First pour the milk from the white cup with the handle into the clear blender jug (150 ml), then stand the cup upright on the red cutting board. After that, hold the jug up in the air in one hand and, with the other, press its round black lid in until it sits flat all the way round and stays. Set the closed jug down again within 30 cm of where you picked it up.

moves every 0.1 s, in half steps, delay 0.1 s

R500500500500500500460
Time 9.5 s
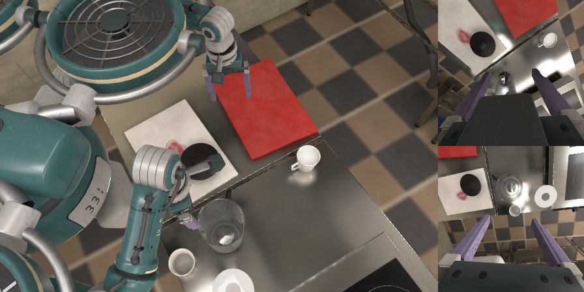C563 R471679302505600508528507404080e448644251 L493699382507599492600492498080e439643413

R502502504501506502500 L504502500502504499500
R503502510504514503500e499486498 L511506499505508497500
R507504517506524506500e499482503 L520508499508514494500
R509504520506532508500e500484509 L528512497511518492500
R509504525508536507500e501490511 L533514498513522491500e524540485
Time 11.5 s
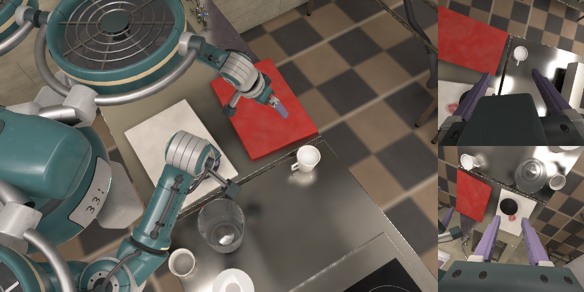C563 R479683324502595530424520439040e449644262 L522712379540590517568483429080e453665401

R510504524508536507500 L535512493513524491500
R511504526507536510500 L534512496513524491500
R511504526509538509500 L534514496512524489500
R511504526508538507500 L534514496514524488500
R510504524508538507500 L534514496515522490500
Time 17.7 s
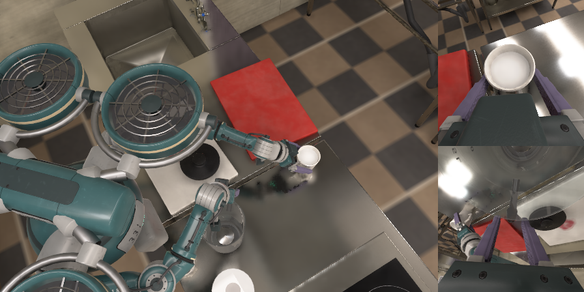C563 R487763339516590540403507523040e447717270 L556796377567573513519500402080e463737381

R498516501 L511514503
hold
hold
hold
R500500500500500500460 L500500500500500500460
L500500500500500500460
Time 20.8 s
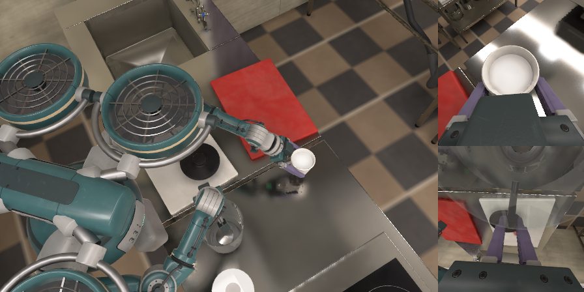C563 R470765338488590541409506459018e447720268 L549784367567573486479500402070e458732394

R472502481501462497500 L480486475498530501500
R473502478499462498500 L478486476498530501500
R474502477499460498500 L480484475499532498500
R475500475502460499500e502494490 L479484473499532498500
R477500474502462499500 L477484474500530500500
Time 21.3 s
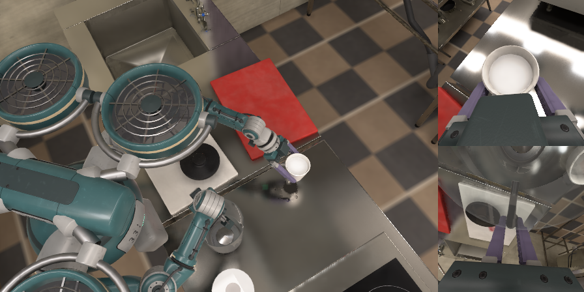C563 R462765332473590534431506428018e447720267 L543781360559573466451500413070e456729398

R480502470501462497500 L477484474500532500500
R480502472499462498500 L478484476500532500500
R484502470499460498500 L478484476500532500500
R486500469502460499500 L478484476500530500500
R489500467502460499500e502490495 L478484476500530500500
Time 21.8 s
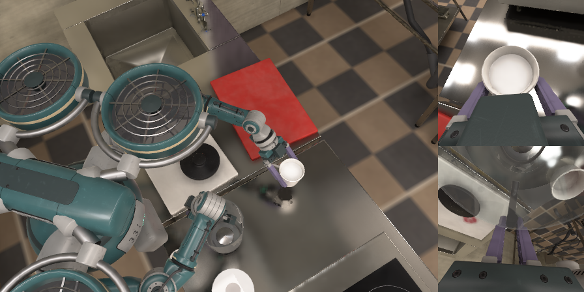C563 R457765325463590522460506409018e447719266 L537777354548573452429500429070e456728399

R488500465502462499500e504484491 L477484474500530500500
R493502465501462497500e503486494 L475484475500532500500
R495502464501462497500e503484494 L476484476500532500500
R497502465502462499500e504478495 L476484476499532498500
R499500464500462500500e503478496 L476484476499530498500
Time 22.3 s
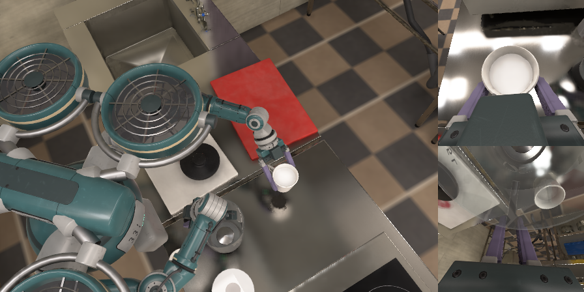C563 R454765317458590511489507401018e448716265 L532774348534574442414500449070e457727397

R501500463502460499500e504478498 L476486476500530500500
R504500464502460499500 L476486476500532500500
R509502466502462499500 L476484476498532501500
R509502466502462499500e503480501 L475484479500530500500
R512502467501462497500e501480502 L475484479500530500500e517490484
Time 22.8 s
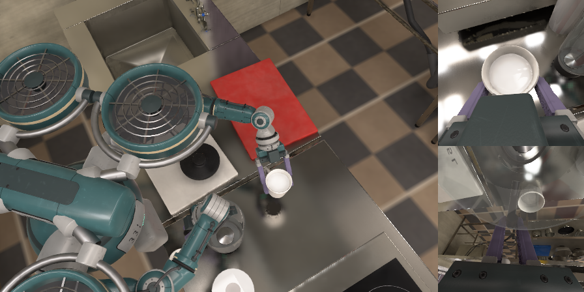C563 R455765307457590496523507403018e448712265 L525770342517573434403500474070e460728394

R513500466502462499500 L475486479500532500500
R515500469500460500500 L474484477500532500500
R518502470500460500500 L475486479500530500500
R519502472502462499500 L476486481500528500500
R520502474502466499500 L480486484500524500500
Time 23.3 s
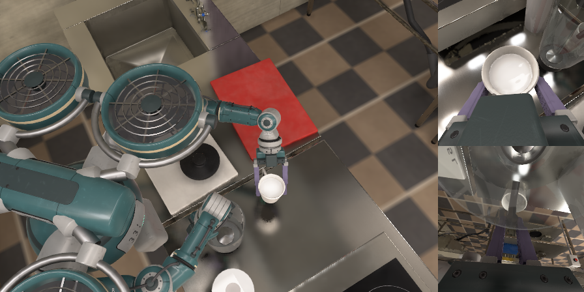C563 R458765299461590481555506417018e448709266 L519767337500573432400500501070e464726389

R516500480502474499500 L484490488500518500500
R511500487500482500500 L491492491500514500500
R506500494501490502500 L495496496
hold
hold
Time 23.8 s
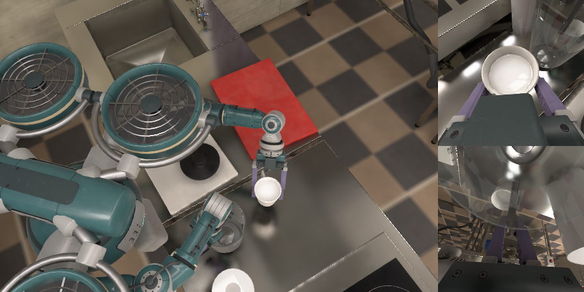C563 R461765295465590475569507428018e448708266 L516766334491573433401500514070e467725385

R501502502502500499500
hold
hold
hold
hold
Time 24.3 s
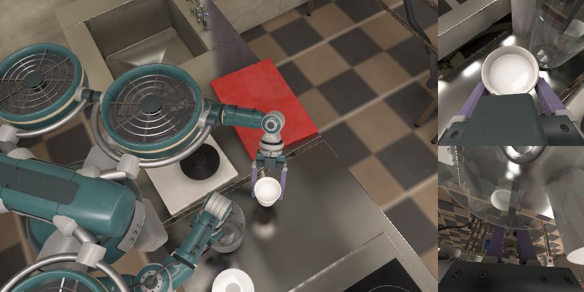C563 R461765295465590475569506428018e448708267 L516766334491573433401500513070e467725386

R500502500503500501522
hold
hold
hold
hold
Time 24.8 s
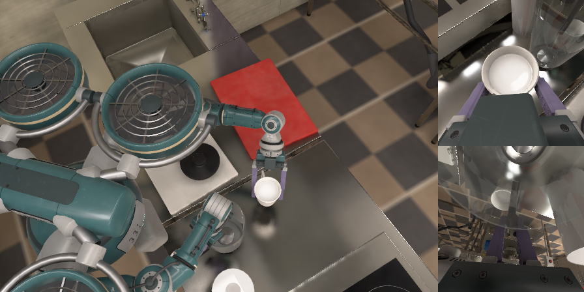C563 R461765295465590475569507428026e448708266 L516766334491573433401500513070e467725386

hold
hold
hold
hold
hold
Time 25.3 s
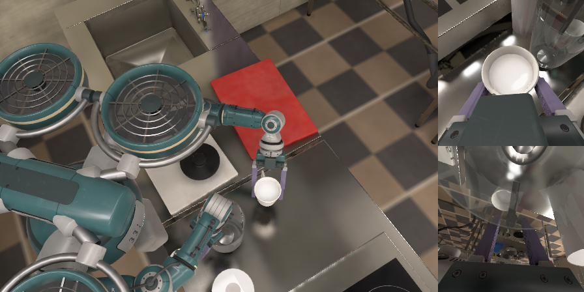C563 R461765295465590476569507428040e448708266 L516766334491573433401500513070e467725386

R501496502 L501494502
R501486502e499484503 L501484502e502484499
R500470500e501468502 L501470502e502468499
R502456499e500452500 L502454499e502452499
R500446500e500446500 L500444500e502448499
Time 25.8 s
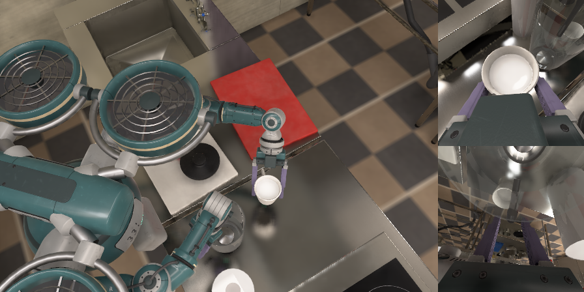C563 R461760295465590476569507428040e448703266 L516760334491573433401500513070e467720386

R500438500e500442500 L500434500e503444501
R500440500e500446500 L501438502e501446502
R502450499e501452502 L500448500e502450499
R500452500e499452503 L500452500e502452499
R500458500e501454502 L500456500e502452499
